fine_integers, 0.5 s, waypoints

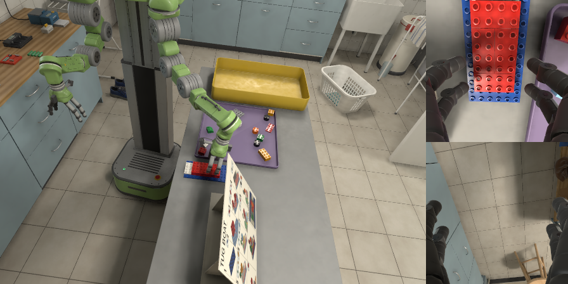R 428 -166 107, 0 0 -100, 0 100 0, 126, tips 18 -74 147, 18 74 147, -18 74 147, -18 -74 147. L 475 554 58, 4 -16 -99, -99 -14 -2, 71, tips 18 43 146, 18 -45 147, -18 -45 147, -18 45 147. Base. Camera 1300 673 1044, -69 -11 -71, -24 97 8
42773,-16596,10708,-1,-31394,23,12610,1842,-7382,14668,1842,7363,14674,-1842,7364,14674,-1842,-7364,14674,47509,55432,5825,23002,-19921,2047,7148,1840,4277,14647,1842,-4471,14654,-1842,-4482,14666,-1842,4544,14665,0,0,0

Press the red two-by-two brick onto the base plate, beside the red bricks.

42741,-16629,10706,-1,-31389,17,12610,1842,-7381,14669,1842,7362,14675,-1842,7362,14675,-1842,-7362,14675,43465,51728,7456,21597,-21060,1966,3737,1840,2805,14646,1842,-2221,14661,-1842,-2237,14673,-1842,2295,14672,16,14,-1
